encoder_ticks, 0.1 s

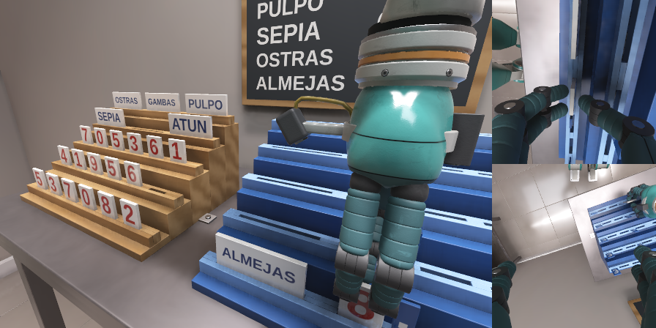R joints 123 53 -66 80 118 -115 -27, 422 -121 417, 0 0 -100, 0 100 0, 126, tips 0 -75 146, 12 74 147, -12 74 147. L joints 115 53 -109 119 -75 59 95, 352 106 72, -7 -2 -100, 96 27 -7, 10, tips 0 13 145, 12 -14 146, -12 -14 146. Torso joints 482. Base. Head 45 19. Camera 174 66 221, 67 67 -32, 71 -71 0
3447,2653,1293,2963,3393,742,1744,126,0,-75,146,12,74,147,-12,74,147,3354,2650,808,3407,1196,2714,3129,10,0,13,145,12,-14,146,-12,-14,146,482,0,0,2048,2559,2260

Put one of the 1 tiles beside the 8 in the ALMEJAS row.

3447,2652,1292,2962,3393,742,1744,126,0,-75,146,12,74,147,-12,74,147,3401,2705,813,3436,1226,2743,3106,12,0,15,145,12,-15,146,-12,-15,146,482,0,0,2048,2559,2259
